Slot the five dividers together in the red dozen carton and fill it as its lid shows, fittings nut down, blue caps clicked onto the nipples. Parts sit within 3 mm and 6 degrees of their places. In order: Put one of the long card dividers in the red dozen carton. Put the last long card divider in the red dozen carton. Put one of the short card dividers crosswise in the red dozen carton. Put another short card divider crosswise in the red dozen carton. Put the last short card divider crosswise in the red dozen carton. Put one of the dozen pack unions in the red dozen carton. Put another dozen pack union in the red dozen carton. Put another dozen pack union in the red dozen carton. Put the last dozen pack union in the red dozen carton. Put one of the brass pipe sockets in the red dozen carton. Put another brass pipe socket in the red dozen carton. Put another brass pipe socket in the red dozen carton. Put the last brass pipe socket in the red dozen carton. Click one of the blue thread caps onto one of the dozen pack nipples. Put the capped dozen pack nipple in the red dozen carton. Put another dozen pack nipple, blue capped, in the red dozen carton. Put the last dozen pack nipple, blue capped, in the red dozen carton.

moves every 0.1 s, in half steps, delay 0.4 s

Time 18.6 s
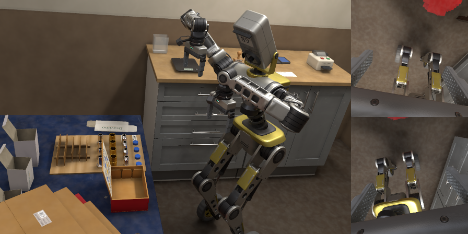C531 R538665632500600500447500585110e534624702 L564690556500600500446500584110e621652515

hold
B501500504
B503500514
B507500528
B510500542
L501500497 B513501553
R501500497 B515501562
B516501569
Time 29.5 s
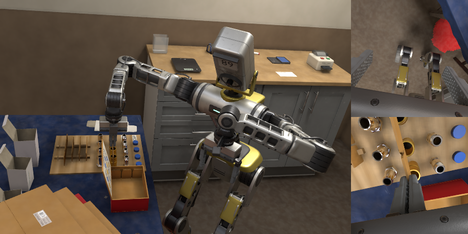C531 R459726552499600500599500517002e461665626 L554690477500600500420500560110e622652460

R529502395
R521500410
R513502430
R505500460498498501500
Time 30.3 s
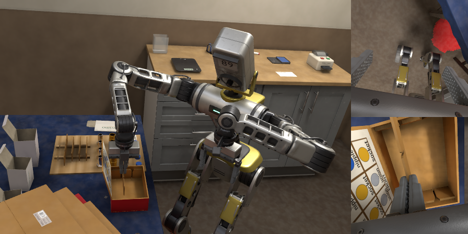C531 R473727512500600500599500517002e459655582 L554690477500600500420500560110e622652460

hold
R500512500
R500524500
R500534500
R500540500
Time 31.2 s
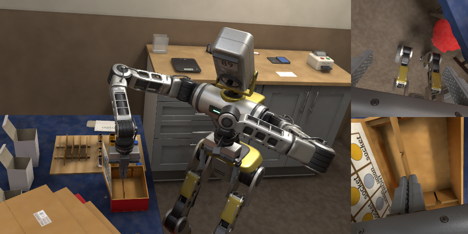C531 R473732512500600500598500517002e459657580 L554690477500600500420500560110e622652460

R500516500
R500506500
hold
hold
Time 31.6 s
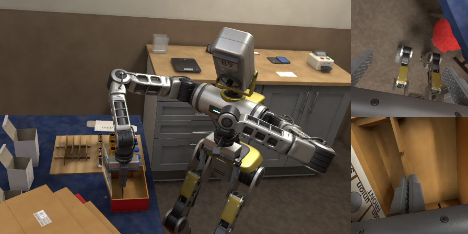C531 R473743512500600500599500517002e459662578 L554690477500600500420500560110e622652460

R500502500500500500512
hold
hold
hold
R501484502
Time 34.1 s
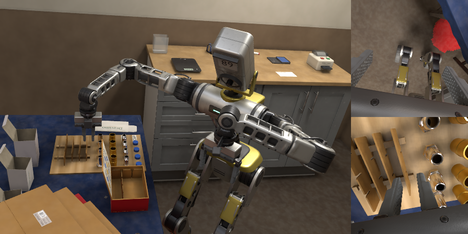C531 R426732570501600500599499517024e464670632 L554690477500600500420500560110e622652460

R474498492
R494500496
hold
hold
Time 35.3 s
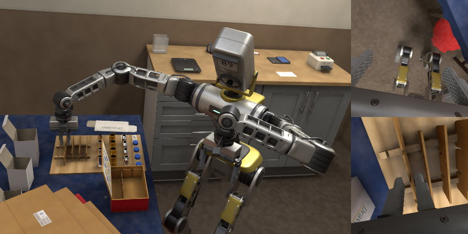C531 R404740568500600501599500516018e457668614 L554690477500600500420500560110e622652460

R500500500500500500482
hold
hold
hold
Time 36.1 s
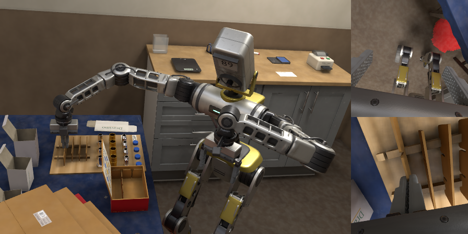C531 R404743568500600500599500517002e457669613 L554690477500600500420500560110e622652460

R552420499
R579440496
R597464493
R606482494
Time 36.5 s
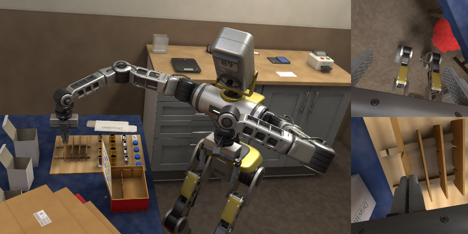C531 R405734568500600500599500516002e457668615 L554690477500600500420500560110e622652460

R608492494499500498500
R610500487
R609502479
R605502467
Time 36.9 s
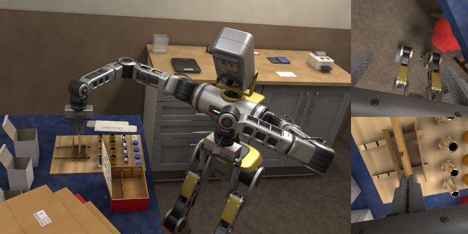C531 R423722566499600500599501517002e461667626 L554690477500600500420500560110e622652460

R602502458e491478475
R595502443
R587500433
R577502422
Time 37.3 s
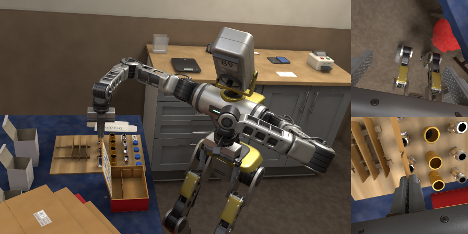C531 R449722561499600500599501517002e464669632 L554690477500600500420500560110e622652460

R564502412
R555502404
R550502402e497466389
R548504401e506472385
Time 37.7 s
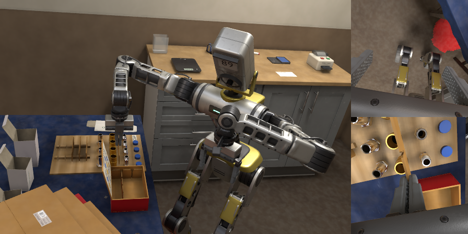C531 R467722547499600500599500517002e459661618 L554690477500600500420500560110e622652460

R545510406e513484392
R535520424
R523526445
R511518471
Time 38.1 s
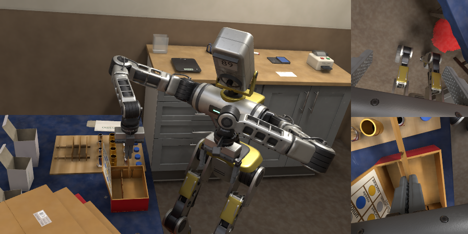C531 R479722526500600501599500516002e458654594 L554690477500600500420500560110e622652460

hold
R500500500
hold
R500502500
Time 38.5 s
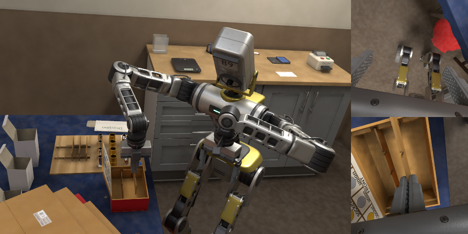C531 R484727513500600500599500517002e460655579 L554690477500600500420500560110e622652460

R500512500
R500524500500498500500
R500534500
R500540500
R500548500
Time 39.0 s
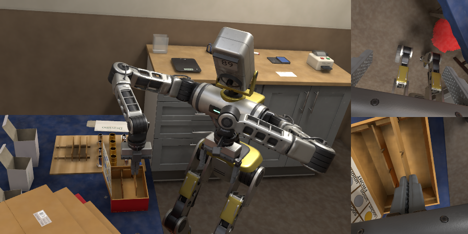C531 R484727513500600500599500517002e460655579 L554690477500600500420500560110e622652460

R500552500
R498546501
R500532500
R500516500
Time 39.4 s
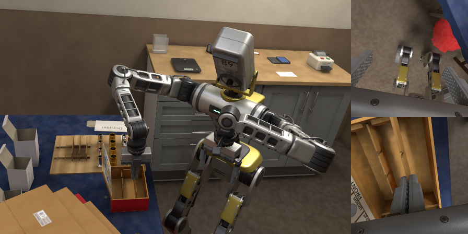C531 R484734513500600500598500517002e460658578 L554690477500600500420500560110e622652460

hold
hold
R500502500500500500512
hold
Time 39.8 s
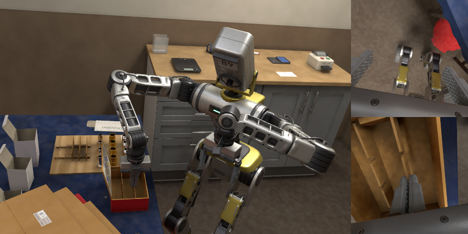C531 R484743513500600500598500517002e459663576 L554690477500600500420500560110e622652460

hold
hold
R500484500
R499458503e501474510
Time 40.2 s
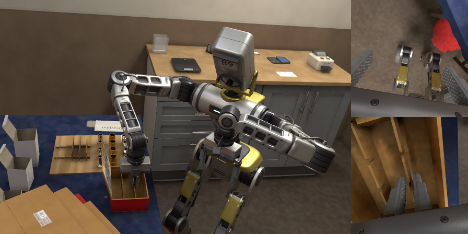C531 R484744513500600500598500517014e459663576 L554690477500600500420500560110e622652460

R491444518
R480448545
R467464569
R457484583
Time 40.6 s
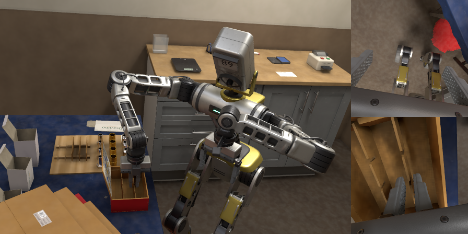C531 R484741513500600500598500517014e459662576 L554690477500600500420500560110e622652460

R450498586500500500510
R443500584
R434500578e506518595
R430500573e512518587
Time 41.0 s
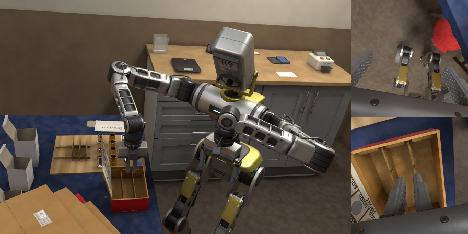C531 R479732524500600500598500517014e458658588 L554690477500600500420500560110e622652460

R421500566
R414500558
R411500548
R408500541
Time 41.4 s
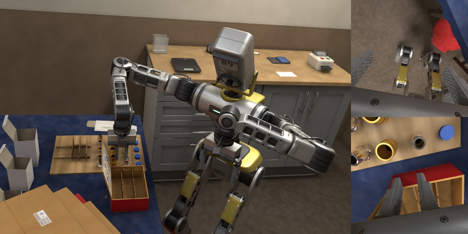C531 R464732544500600499598500517024e458663615 L554690477500600500420500560110e622652460

R404500536
R402500530
R400500524
R400498516e489488468
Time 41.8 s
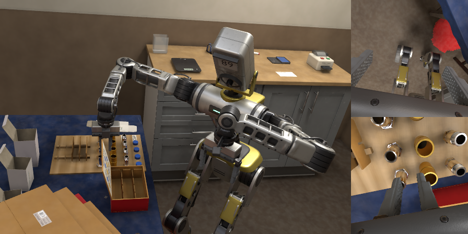C531 R445732556500600499598500517024e461667626 L554690477500600500420500560110e622652460

R408498511e489484463
R426498507
R450500503
hold
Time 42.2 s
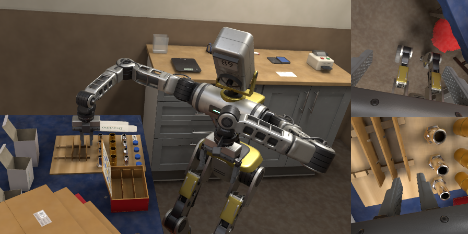C531 R426732561501600500599499517024e461668625 L554690477500600500420500560110e622652460

R496500499
hold
hold
R498524524500500500494
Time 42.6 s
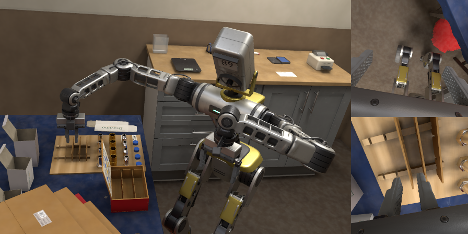C531 R412732563500600500598500517024e458665617 L554690477500600500420500560110e622652460

R494546544
R494558536500502500500
R498556511
R500538500
hold
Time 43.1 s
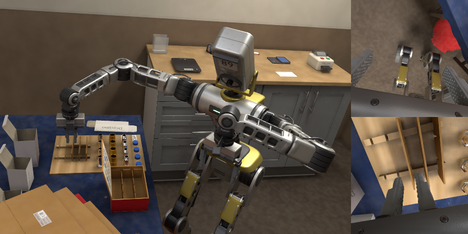C531 R412733565500600500598500517018e459666619 L554690477500600500420500560110e622652460

R500502500
R500500500500500500482
hold
hold
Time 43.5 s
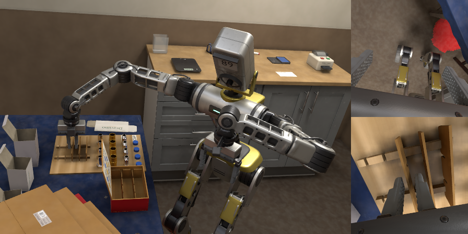C531 R411744569500600500599500517018e459669620 L554690477500600500420500560110e622652460

hold
R500494500
R500468500
R500438500500498500500
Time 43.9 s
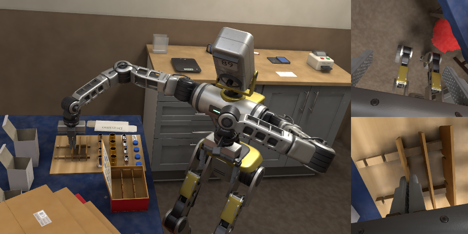C531 R411745569500600500599500517002e459669620 L554690477500600500420500560110e622652460

R502416499500486500500
R509408501500472500500
R539424508502466499500
R572450513502466499500
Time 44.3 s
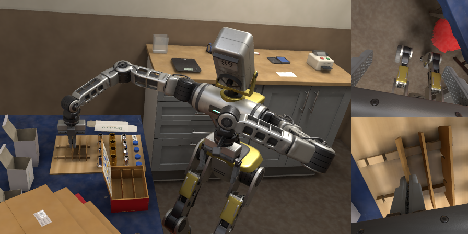C531 R411742569500600500599500517002e459669621 L554690477500600500420500560110e622652460

R595478516500466500500
R605496514500464500500
R608502506501464497500
R610502499501464497500
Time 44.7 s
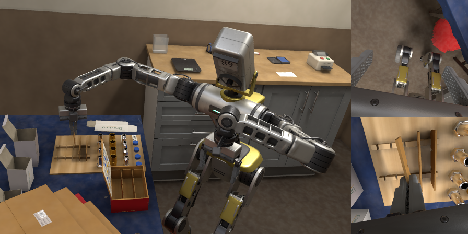C531 R415724570500600500594500533002e461667626 L554690477500600500420500560110e622652460

R609502485499462498500
R606502471499462498500
R599502455501464497500
R589502439501464497500
